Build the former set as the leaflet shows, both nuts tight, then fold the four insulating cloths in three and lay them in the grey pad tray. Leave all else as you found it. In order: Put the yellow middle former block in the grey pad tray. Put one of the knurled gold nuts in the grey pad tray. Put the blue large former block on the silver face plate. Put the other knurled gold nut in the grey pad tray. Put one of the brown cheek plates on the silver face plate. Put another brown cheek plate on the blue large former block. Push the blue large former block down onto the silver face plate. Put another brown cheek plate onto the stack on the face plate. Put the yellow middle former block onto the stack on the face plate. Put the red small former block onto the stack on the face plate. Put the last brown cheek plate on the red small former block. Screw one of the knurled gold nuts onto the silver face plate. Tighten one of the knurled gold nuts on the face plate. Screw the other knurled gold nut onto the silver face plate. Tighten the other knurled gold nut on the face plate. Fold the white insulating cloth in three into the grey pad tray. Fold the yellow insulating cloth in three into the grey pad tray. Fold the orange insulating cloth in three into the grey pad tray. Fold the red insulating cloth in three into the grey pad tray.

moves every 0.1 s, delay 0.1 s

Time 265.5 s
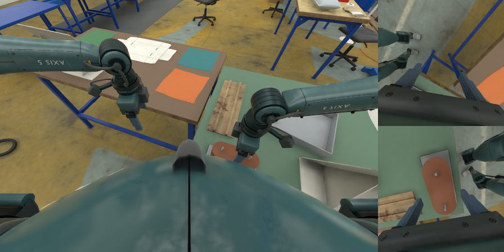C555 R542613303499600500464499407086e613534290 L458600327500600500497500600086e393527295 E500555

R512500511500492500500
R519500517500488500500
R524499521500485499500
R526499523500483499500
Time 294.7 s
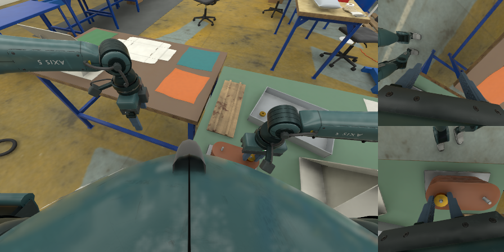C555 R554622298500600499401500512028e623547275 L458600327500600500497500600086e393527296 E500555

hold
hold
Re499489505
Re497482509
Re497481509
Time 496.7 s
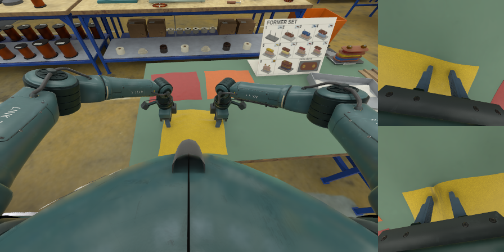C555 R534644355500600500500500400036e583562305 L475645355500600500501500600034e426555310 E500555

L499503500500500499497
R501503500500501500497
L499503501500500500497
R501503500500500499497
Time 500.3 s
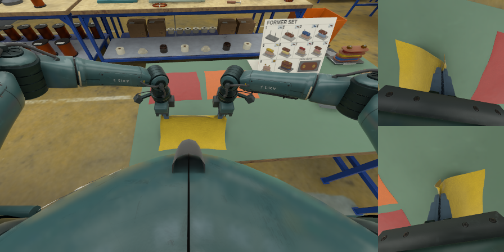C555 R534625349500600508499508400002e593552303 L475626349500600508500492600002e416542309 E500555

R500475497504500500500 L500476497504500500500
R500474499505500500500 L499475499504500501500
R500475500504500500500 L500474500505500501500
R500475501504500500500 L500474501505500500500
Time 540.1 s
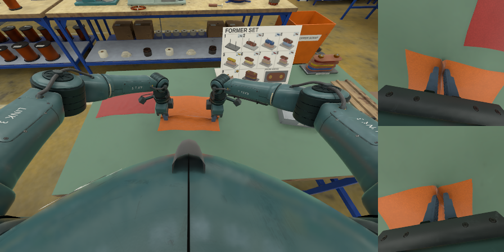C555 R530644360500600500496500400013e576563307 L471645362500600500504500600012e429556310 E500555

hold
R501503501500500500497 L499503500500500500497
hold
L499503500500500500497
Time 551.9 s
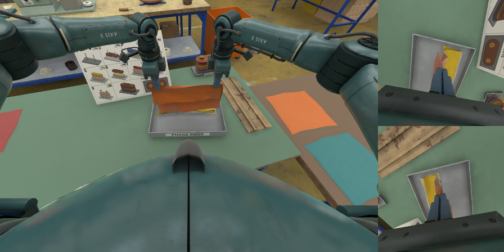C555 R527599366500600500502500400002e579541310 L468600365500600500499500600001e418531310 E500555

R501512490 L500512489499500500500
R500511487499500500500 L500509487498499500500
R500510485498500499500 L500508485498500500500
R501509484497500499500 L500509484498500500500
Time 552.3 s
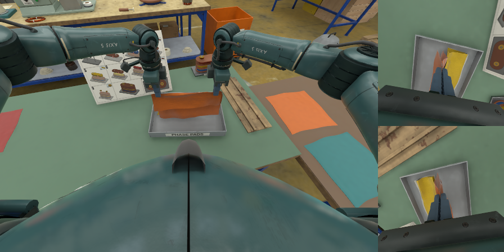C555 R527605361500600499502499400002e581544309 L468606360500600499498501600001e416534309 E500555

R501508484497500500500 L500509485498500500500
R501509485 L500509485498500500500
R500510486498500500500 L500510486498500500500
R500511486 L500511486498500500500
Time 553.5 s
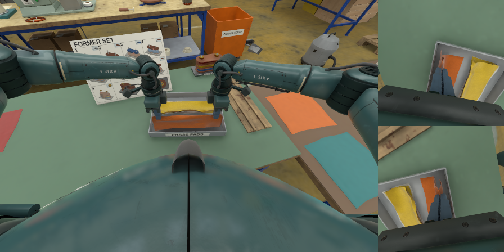C555 R527619343500600491502491400002e588551305 L468620342500600491498509600001e410540307 E500555

R501506493499500500500 L500506494
L500503497
R500501499
hold
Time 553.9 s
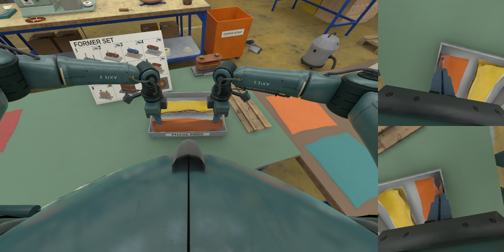C555 R528622339500599490502490401002e589553304 L468623339500600490498510599001e409541306 E500555

hold
hold
hold
hold
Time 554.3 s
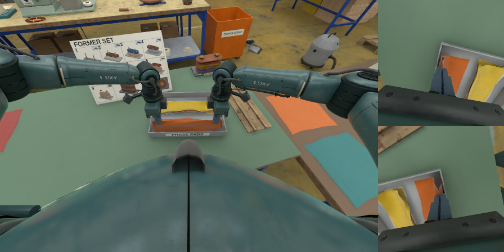C555 R527623339500599489502489401002e589553304 L468623339500600490498510599001e409541306 E500555

hold
hold
R499503500500502500500 L499503502499501500500
R498507500499503500500 L498506504499502500500
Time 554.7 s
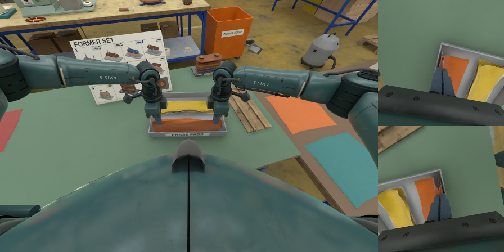C555 R527622339500599489502489401002e589553304 L468623339500600490498510599001e409541306 E500555

R498509502498503500500 L498509507498503500500
R498510505498502500500 L498509510498503500500
R499509509498501500500 L499509511498502500500
R500508512 L499508512
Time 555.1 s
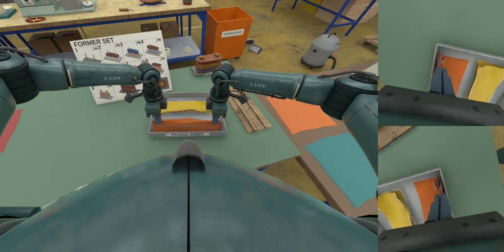C555 R526626340499599487498487401002e587555305 L467626342500599487502513599001e412543307 E500555

R500508513499500500500 L500508513499500500500
R500509512498500500500 L500508513498500500500
R501509511 L500510512
R501510511499500500500 L500510511499500500500
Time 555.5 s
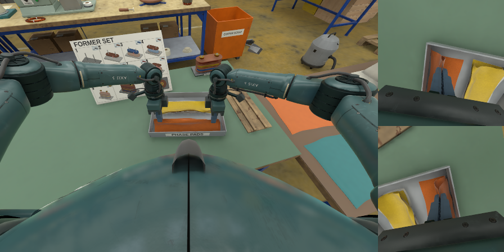C555 R526630346499599484498484401002e582557306 L467630347500599485503515599001e417547309 E500555

R501510510499500499500 L500510510498500500500
R500511510498500499500 L500511510
R500511510 L500511510499500501500
R501511510499500500500 L500512510499500501500
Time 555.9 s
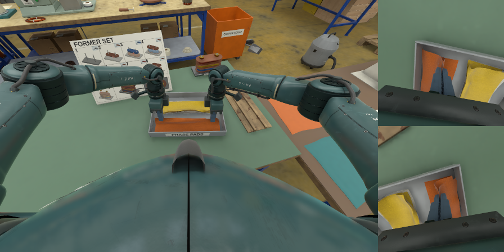C555 R527634350500598482498482402002e576559307 L467635352500598482503518598001e422551310 E500555

R501511509499500500500 L501512509499500500500
R500511508499500500500 L501512509499500500500
R500510506499500500500 L500510507499500500500
R501507504 L500506504
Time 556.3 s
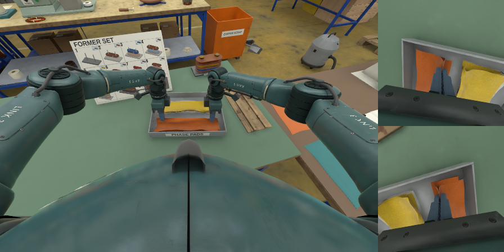C555 R527639354499598480498480402002e570562308 L468640356499598480502520598001e430555310 E500555

L500503502
hold
hold
R500500501
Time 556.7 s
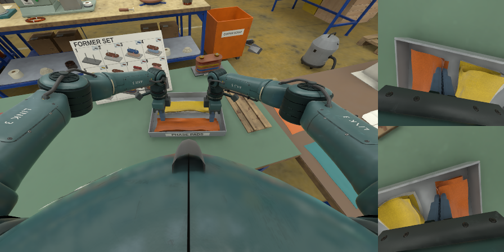C555 R527641355499598480498480402002e568563308 L468642357500598480503520598001e432557310 E500555

hold
R500500500
hold
hold
R500501503 L500500503
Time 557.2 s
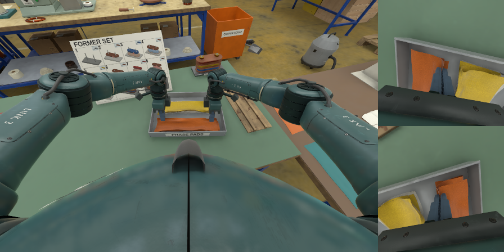C555 R527641355499598480498480402002e568563308 L468642357500598480502520598001e432557310 E500555

R501501505 L500501505
hold
hold
hold
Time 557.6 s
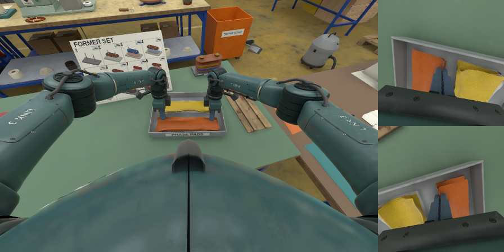C555 R527641357499598479498479402002e566563308 L468642358500598480502520598001e434557310 E500555

R500500500500500500514 L499500500500500500514
hold
hold
hold
hold
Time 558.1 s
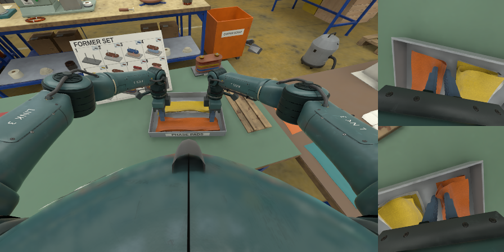C555 R527641357499598480498480402016e566563308 L467642358500598480502520598015e433557310 E500555

hold
R500495503 L500495503
R500490506 L500490505
R500484508502500500500 L501484507502499500500
R500481509504499500500 L501480507504499500500
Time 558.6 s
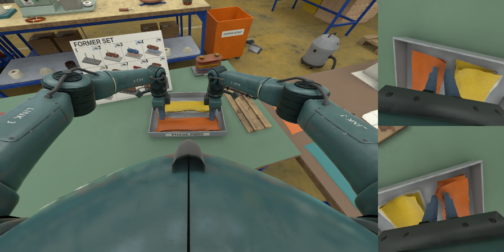C555 R527640358499598480498480402016e566562309 L467641359499598480503520598015e434556311 E500555

R500478509507498500500 L500478505506498500500
R500478508509497500500 L500477503509497500500
R501478505510498500500 L500478500511498500500e475476499
R500479501511499500500 L500479498512499500500
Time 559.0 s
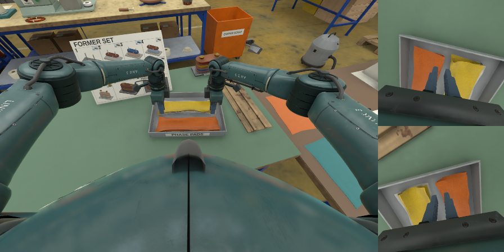C555 R527630362500599489501489401016e571556309 L468630362500599489499511599015e426549311 E500555

R500479498513500500500 L500480496513499500500
R500480495514500500500 L500480495513500500500
R500480494514500501500 L500479495514500500500
R500480494513500501500 L500480495513500500500
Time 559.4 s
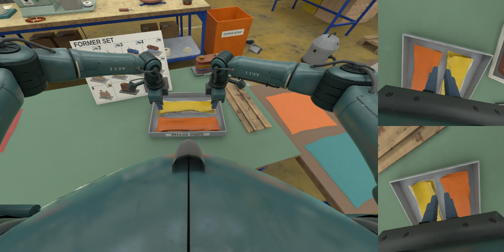C555 R527621361500600509501509400016e583551308 L468622360500600509498491600015e416539309 E500555

R500484496510500500500 L500485495510500500500
R499490497507500500500 L500490497507500500500
R499495499504500500500 L500495499
L501498500501500500500
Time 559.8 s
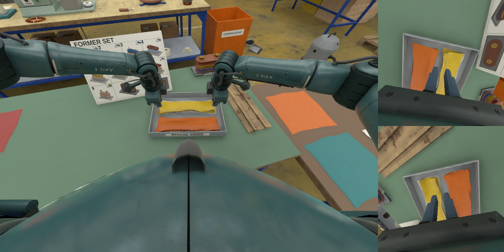C555 R527614359500597524501524403016e590547305 L468615359500597524498476597015e409534307 E500555

hold
hold
hold
B500501500
B500502501
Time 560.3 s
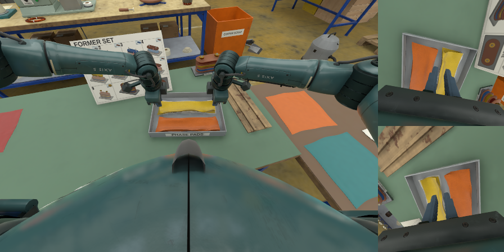C555 R527613359500596526501526404016e590547305 L468614358500597526498474596015e409533306 E500555

B499504501
B499506501
R500500499 B499508502
B498510502
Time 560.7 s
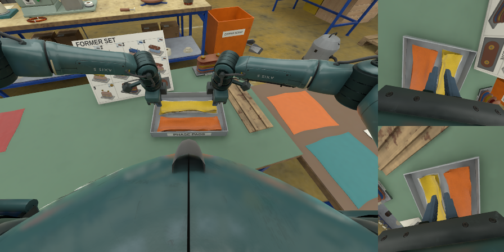C555 R527613359500597526501526404016e591547305 L468614358500597526498474597015e410533307 E500555

R500500500 B498512502
B498513503
B498515504
B497517504
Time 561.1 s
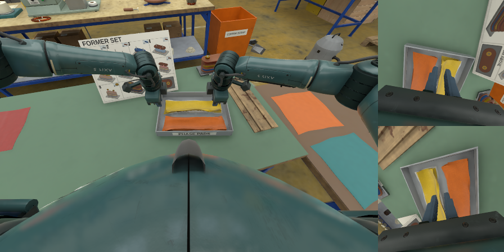C555 R527613359500597526501526403016e591547305 L468614358500597526498474597015e410533307 E500555

B497518504
L499500499 B497520504
B496521505
B496523505
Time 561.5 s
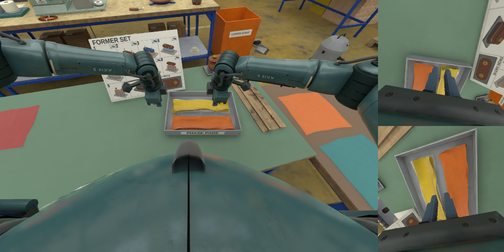C555 R527613359500597526501526403016e591547305 L468614358500597526498474597015e410533307 E500555

L500500500 B496524506
B496526506
B496527506
B495529506
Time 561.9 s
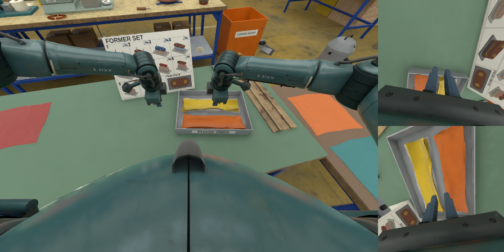C555 R527613359500597526501526403016e592547305 L468614358500597526498474597015e411533307 E500555

B495529507
B495530507
B495532508
B494533508
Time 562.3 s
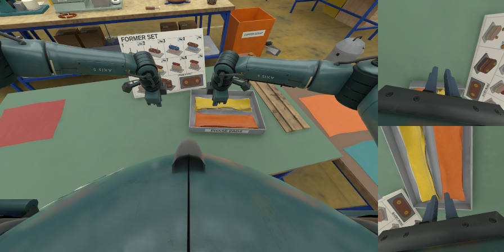C555 R527613359500597526501526403016e592547305 L468614358500597526498474597015e411533307 E500555

B494534508
B494535508
B494536508
B494536508
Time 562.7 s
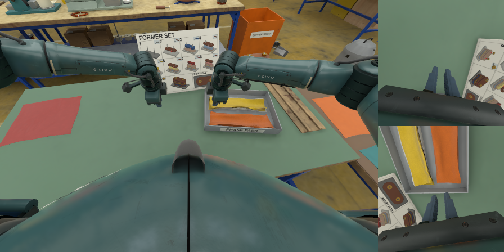C555 R527613359500597526501526403016e593547305 L468614358500597526498474597015e411533307 E500555

B494537508
B494538509
B493538509
B493539509
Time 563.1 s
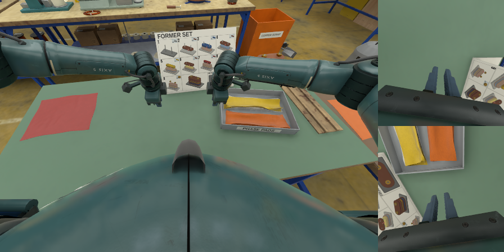C555 R527613359500597526501526403016e593547305 L468614358500597526498474597015e412533307 E500555

B493540509
B494540509
B494539509
B493540509
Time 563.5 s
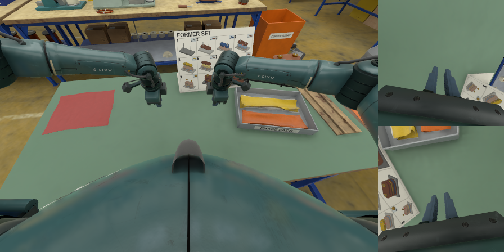C555 R527613359500597526501526403016e593547305 L468614358500597526498474597015e412533307 E500555

B493540509
B493540509
B493540509
B493540509
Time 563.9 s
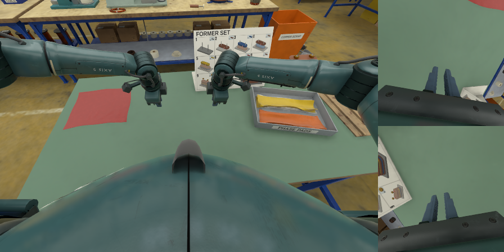C555 R527613359500597526501526403016e593547305 L468614358500597526498474597015e412533307 E500555

B493539509
B494539509
B494539509
B493539509
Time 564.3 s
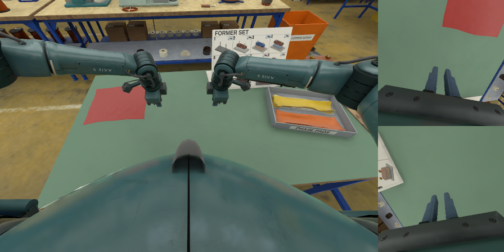C555 R527613359500597526501526404016e593547305 L468614358500597526498474597015e412533307 E500555

B493538509
B494537509
B494536508
B494536508
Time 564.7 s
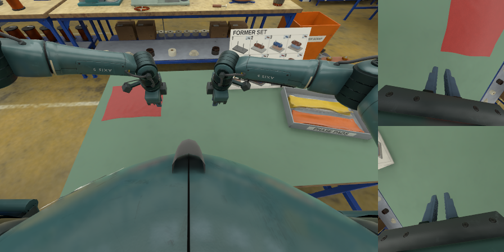C555 R527613359500596526501526404016e590547305 L468614358500597526498474597015e409533307 E500555

B494535508
B494534508
B495533507
B495533507
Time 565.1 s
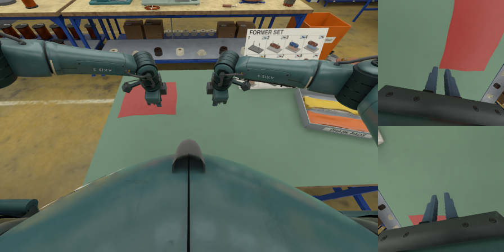C555 R527613359500597526501526403016e593547305 L468614358500597526498474597015e411533307 E500555

B495531507
B495530507
B495528507
B495527506
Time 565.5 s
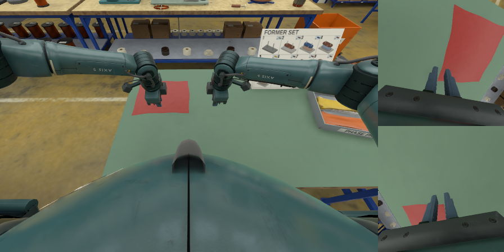C555 R527613359500597526501526403016e592547305 L468614358500597526498474597015e411533307 E500555

B496526506
B496524506
B496523505
B496521504
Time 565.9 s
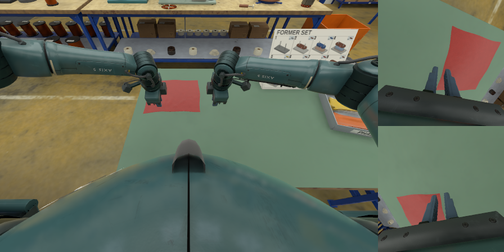C555 R527613359500597526501526403016e592547305 L468614358500597526498474597015e411533307 E500555

B497520505
B497518505
B497517504
B498515503
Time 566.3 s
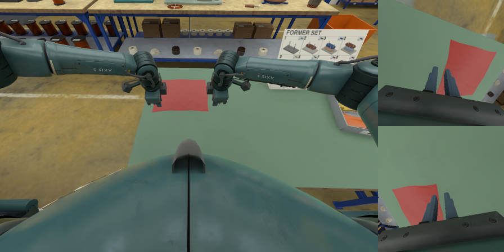C555 R527613359500597526501526403016e592547305 L468614358500597526498474597015e410533307 E500555

B498513503
B498512503
B498510502
B499508502
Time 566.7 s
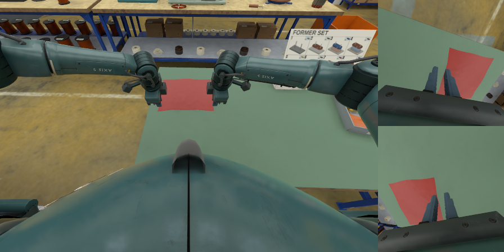C555 R527613359500597526501526403016e590547305 L468614358500597526498474597015e409533306 E500555

B499506501
B499505501
hold
hold
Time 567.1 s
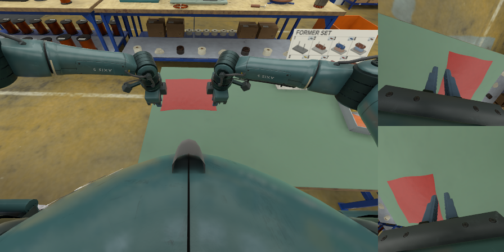C555 R527613359500597526501526403016e591547305 L468614358500597526498474597015e409533306 E500555

hold
R501505506 L501505506
R501511512 L501511512
R501517517 L502516518
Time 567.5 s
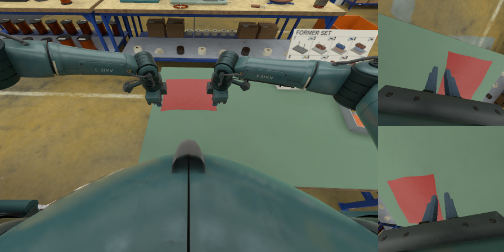C555 R527615361500597526501526403016e590548305 L468616360500597526498474597015e410534307 E500555

R503520521500501500500 L502520522500501500500
R503521523 L502521525
R503521523 L502521525
R502521522 L503521524500501500500
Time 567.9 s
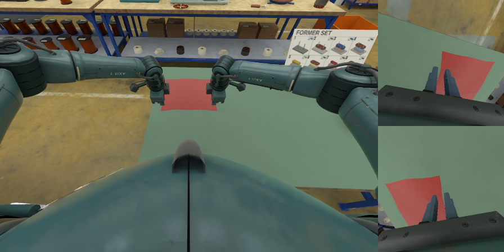C555 R528622369500597526500526403016e584552307 L469623369500597526499474597015e416540309 E500555

R502521522500501500500 L503521523
R503521523 L502521524
R503521523 L502521524501501500500
R502523518 L502523519
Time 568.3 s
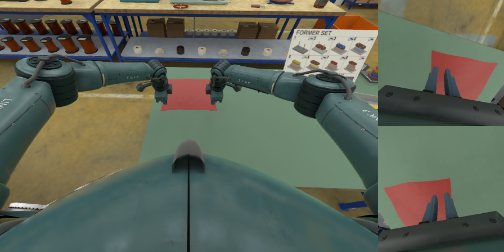C555 R530633380500597525499525403016e575557308 L470634380500597525500475597015e427549311 E500555

R501525512 L501525513
R501521506 L500521507
R500515502 L500515503
R500508501 L500508501
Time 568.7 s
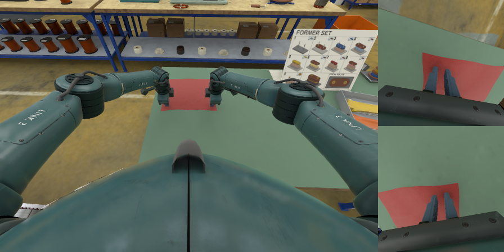C555 R530642384500597525499525403016e564563308 L470643385500597526501474597015e439558310 E500555

L500503500
hold
hold
R500503495 L500503495
R500503490 L500502490
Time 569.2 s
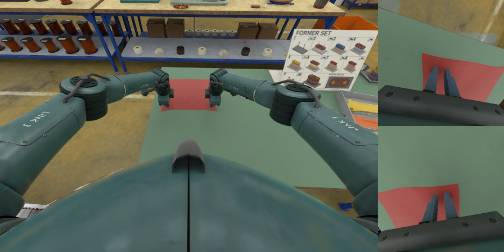C555 R530644385500597526499526403016e562564309 L470644386500596526501474596015e440560310 E500555

R500503484 L500502484
R500503479 L500502479
R501503477 L499502478
R501503476 L499502477
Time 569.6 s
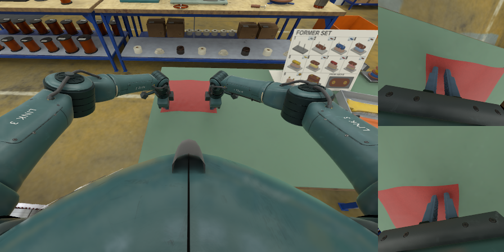C555 R530643380500596527499527404015e570563308 L471644380500596527501473596015e432557310 E500555

R500503477 L499502477
R500503477 L499502478
R500503477 L499502478
R500503477 L499502477
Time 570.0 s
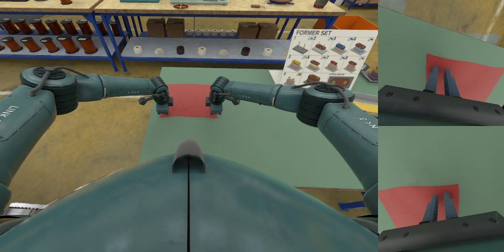C555 R530643372500596527499527404015e579562306 L470644372501596527501473596015e425554310 E500555

R500502476 L499502477
R500502476 L499502478e491493499
R501502477 L499502478
R501502478 L499502477
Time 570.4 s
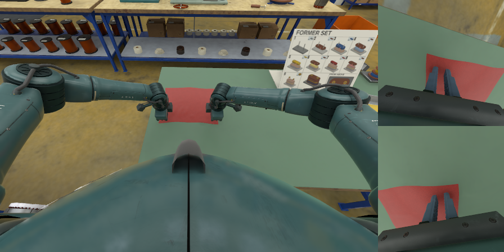C555 R529643361500596527499527404015e585562304 L470644362501596527501473596015e420551309 E500555

R500502478 L499502477
R500502477 L499502477
R500502477 L499502478
R501502478 L499502478
